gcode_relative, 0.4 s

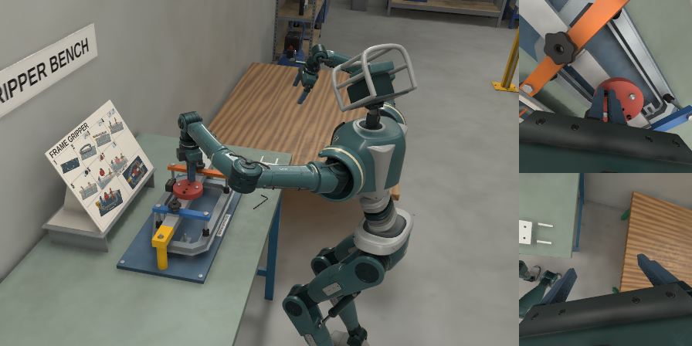R 477 -340 255, 40 -4 -92, 61 -73 30, 110. L 506 374 166, -1 1 -100, -84 54 1, 8. Base. Camera -434 1545 1086, 43 -74 -51, -85 -52 5

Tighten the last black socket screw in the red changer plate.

T2 G91 G1 X0.4 Y0.2 Z-0.2 A-0.4 B0.1 C-47.0 S0.0
